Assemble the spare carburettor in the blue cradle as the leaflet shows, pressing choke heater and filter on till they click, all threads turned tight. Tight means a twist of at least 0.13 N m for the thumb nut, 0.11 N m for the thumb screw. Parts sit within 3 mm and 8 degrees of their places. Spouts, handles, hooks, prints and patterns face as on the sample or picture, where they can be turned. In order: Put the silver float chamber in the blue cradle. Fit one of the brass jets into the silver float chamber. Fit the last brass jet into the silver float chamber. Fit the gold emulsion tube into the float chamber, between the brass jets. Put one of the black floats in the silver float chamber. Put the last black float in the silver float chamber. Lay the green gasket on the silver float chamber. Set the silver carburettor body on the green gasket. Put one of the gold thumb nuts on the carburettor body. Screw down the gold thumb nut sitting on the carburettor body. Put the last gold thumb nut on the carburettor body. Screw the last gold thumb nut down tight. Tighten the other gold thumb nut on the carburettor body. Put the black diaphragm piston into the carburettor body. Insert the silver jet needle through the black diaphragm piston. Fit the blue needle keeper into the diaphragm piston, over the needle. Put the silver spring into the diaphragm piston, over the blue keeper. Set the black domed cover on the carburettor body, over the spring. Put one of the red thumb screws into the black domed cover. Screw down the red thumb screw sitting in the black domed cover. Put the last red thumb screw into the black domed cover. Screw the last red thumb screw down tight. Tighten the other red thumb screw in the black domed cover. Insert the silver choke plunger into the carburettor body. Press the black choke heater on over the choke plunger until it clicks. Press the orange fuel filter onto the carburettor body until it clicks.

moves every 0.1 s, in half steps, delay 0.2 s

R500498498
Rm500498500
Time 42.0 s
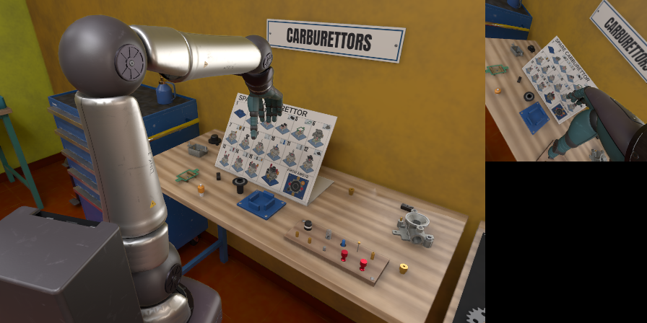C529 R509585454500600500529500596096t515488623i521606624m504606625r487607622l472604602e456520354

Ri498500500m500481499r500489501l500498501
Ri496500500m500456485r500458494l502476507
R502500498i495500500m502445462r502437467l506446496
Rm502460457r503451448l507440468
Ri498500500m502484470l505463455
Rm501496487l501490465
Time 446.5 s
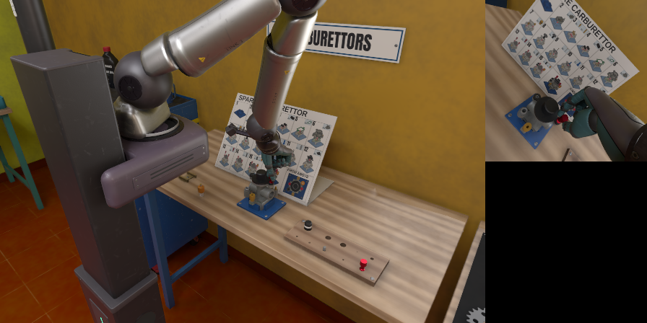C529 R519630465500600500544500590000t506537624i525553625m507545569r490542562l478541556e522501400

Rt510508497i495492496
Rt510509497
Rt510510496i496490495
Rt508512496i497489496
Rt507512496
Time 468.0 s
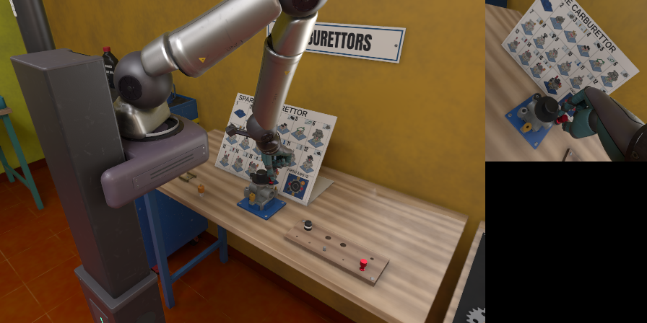C529 R519630465500600500544500590000t506536624i524554626m507545569r490542562l478541556e522501400

Rt510508498
Rt511508497
Rt511509497i498491496
hold
Rt506507498i499493497
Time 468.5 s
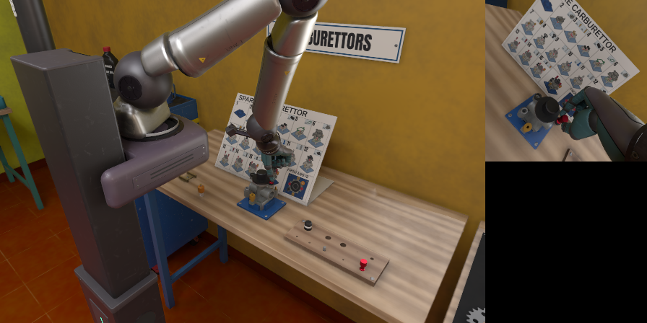C529 R519630465500600500544500590001t507535624i521556625m507545569r490542562l478541556e522501399

Rt503500500i500500499
Rt502495500i502505500
Rt502495500i501505500
Rt503496500i499503500
Rt504497500i497502500
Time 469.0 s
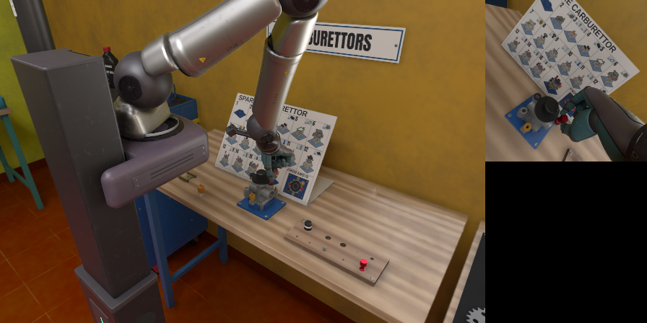C529 R519630465500600500544500590006t510531624i521560625m507545569r490542562l478541556e522501399

Rt504498500i496501500
Rt499500500i501500500
Rt500501500i499501500m500499502r500499501l500500501
Rt501502501i497502500m500499504r500498504l500500502
Rm500499504
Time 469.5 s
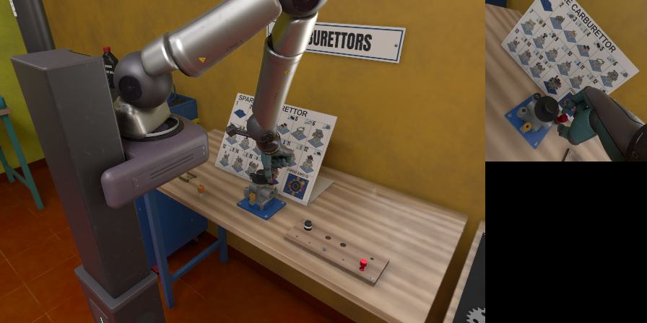C529 R519630465500600500544500590011t513528624i519562625m507545570r490542562l478541556e522501399

R498492500t502497500i498505500r500500502
R498474500r500500501l500499501
R507464486
R528470459
R550486428l501499501
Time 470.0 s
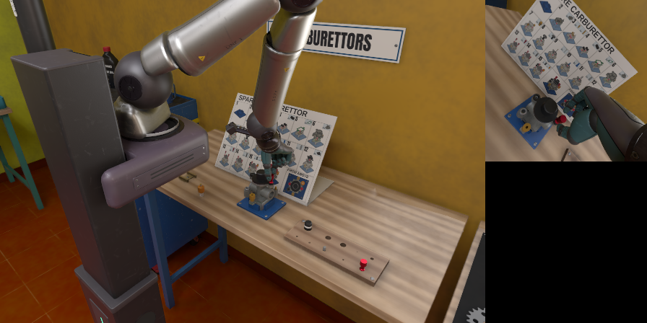C529 R519627465500600500544500590015t515526624i515568625m507544574r490540566l478540559e520497399

R566502408
R573514400
R574520398
R575524400
R575524400
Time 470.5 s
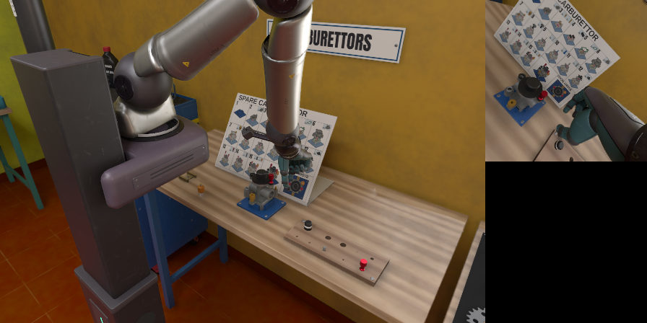C529 R533627447500600500544500590015t515526624i515568625m507544574r490540566l479539559e511502374

R575524400
R575522400
R573522400e452576429
R573522400
R573524402
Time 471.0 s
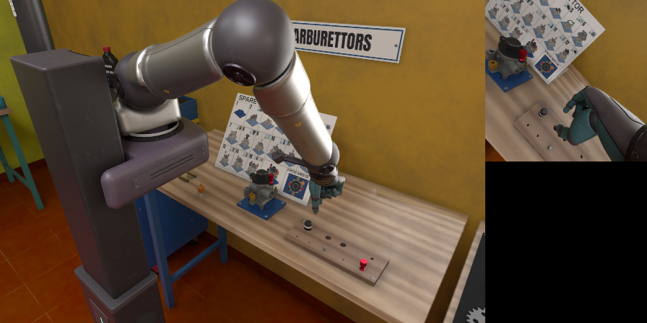C529 R550633424500600500544500590015t515526624i515568625m507544574r490540566l479539559e499519351

R571526405
R565526414
R554526427
R541526444
R530524461
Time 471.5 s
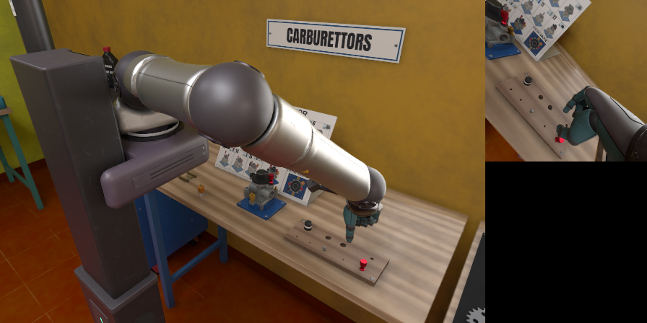C529 R565638404500600500544500590015t515526624i515568625m507544574r490540566l479539559e494534344

R519522473
R509520486
R505516495
R500510500
hold
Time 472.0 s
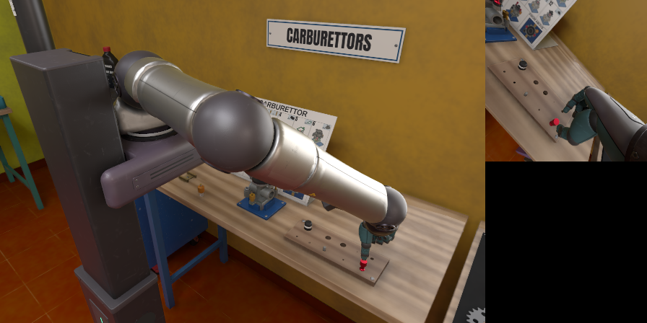C529 R570643398500600500544500590015t515526624i515568625m507544574r490540566l479539559e495541344

R498500500
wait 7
R498500502
hold
hold
R498518502
R498536502
R498546502
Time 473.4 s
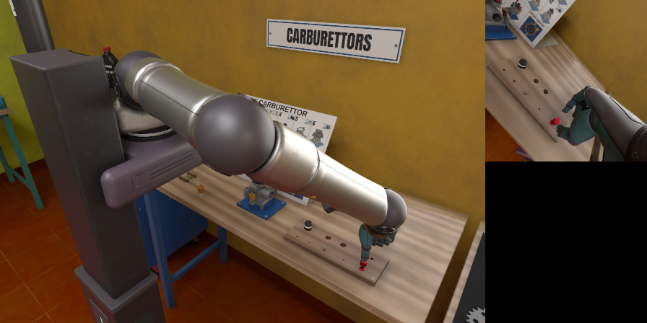C529 R570644398500600500544500590015t515526624i515568625m507544574r490540566l479539559e495542344

R498542500
R498528500
hold
hold
Rt500504500i500496500
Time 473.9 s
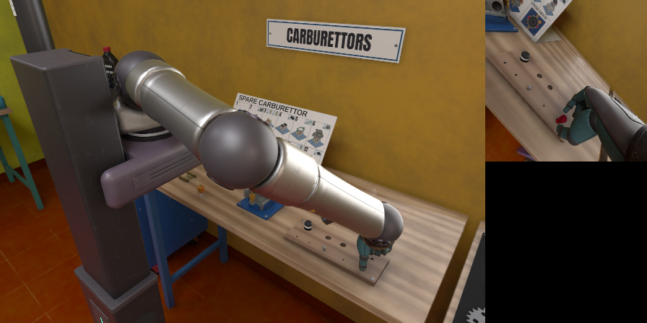C529 R570652398500600500544500590015t515526624i515568625m507544574r490540566l479539559e496547345

hold
Ri500496500
Rt500503500i500496500
Ri500496500
Rt499503500i500496500
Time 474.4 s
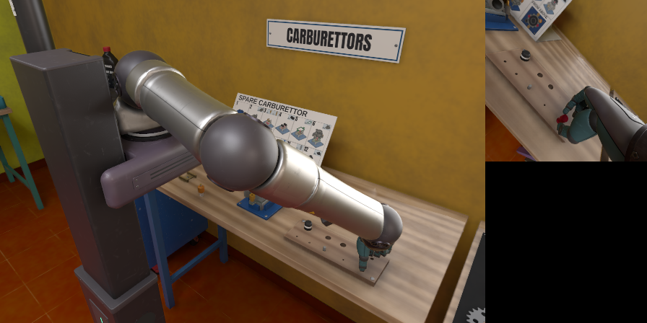C529 R570653398500600500544500590009t515529624i515564625m507544574r490540566l479539559e496548345

Rt500503500i501495500
Ri501495500
Rt500501500i500497499
Rt501506498i501494497m500500498r500500498l500500499
Rt501510497i501491496m500500497r500500497l501500497
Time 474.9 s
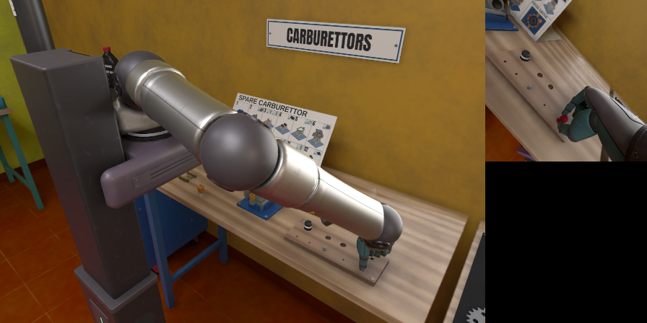C529 R570653398500600500544500590005t515531624i516559626m507544574r490540566l479539559e496548345

Rm500500497r500500497
Rt501510497m500500497r500500497l501500497
Rm500500497r500500497
Rm500500497r500500497l500500498
Rm500500497r500500497l500500498
